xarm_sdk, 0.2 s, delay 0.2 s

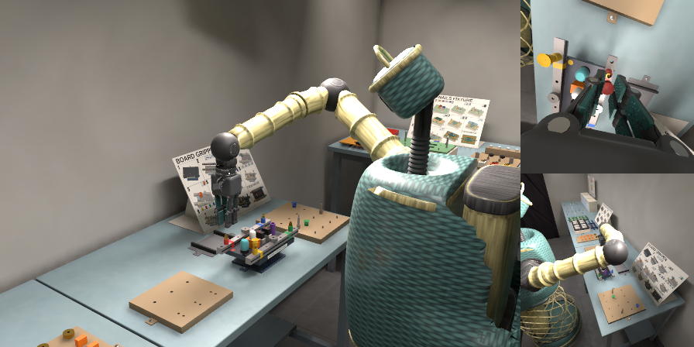R 613 10 146, -1 -1 -100, 100 -3 -1, 17. Base. Camera -265 1153 783, 52 -79 -32, -83 -55 0
arm.set_servo_cartesian([612.7, 10.5, 145.8, -179.6, 0.3, 88.1])
arm.set_gripper_position(131)
base.move(0.0, 0.0, 0.0)

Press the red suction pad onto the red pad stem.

arm.set_servo_cartesian([613.8, 16.9, 132.6, -180.0, -0.2, 88.0])
arm.set_gripper_position(0)
base.move(0.0, 0.1, 0.0)
